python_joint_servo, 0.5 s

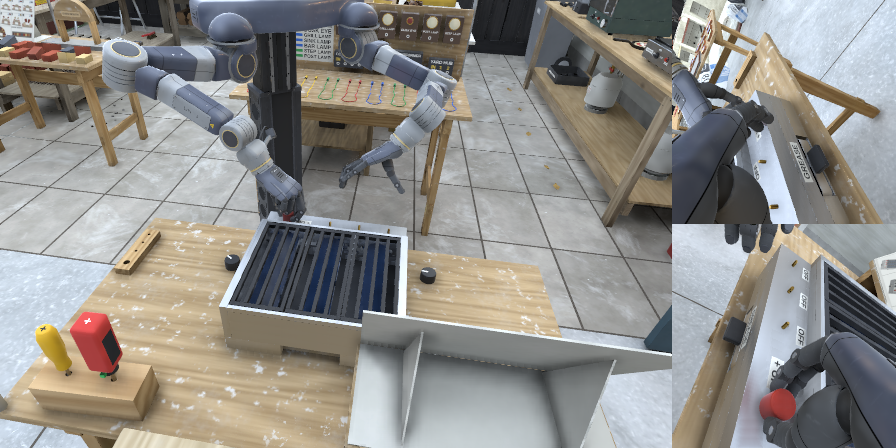R joints 71 97 -111 108 91 -31 -1, 455 -241 122, 0 0 -100, 81 59 0, 21, tips 15 29 124, 24 65 125, 6 66 125, -10 42 56, -22 42 51. L joints 20 76 -78 67 109 -76 -95, 514 -22 159, 26 -22 -94, 65 76 0, 96, tips 15 31 112, 21 -124 112, 4 -125 114, -12 -125 109, -29 -120 89. Torso joints 581. Base. Camera 1248 -620 761, -66 44 -61, 53 85 4
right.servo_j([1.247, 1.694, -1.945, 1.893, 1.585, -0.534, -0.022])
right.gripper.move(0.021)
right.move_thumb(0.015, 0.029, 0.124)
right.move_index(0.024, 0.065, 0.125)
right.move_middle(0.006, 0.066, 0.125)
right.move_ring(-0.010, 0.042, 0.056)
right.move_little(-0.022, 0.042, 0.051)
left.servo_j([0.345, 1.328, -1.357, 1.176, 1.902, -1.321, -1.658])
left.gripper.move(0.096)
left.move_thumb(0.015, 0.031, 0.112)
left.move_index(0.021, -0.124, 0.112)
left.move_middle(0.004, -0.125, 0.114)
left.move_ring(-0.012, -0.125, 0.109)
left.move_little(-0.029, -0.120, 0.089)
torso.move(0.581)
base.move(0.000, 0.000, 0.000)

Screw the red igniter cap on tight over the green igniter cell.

right.servo_j([1.198, 1.639, -1.922, 2.047, 0.884, -0.811, 1.043])
right.gripper.move(0.007)
right.move_thumb(0.017, 0.048, 0.118)
right.move_index(0.023, 0.055, 0.122)
right.move_middle(0.006, 0.057, 0.121)
right.move_ring(-0.010, 0.042, 0.057)
left.servo_j([0.347, 1.327, -1.358, 1.179, 1.901, -1.320, -1.659])
left.move_thumb(0.014, 0.031, 0.112)
left.move_ring(-0.012, -0.125, 0.110)
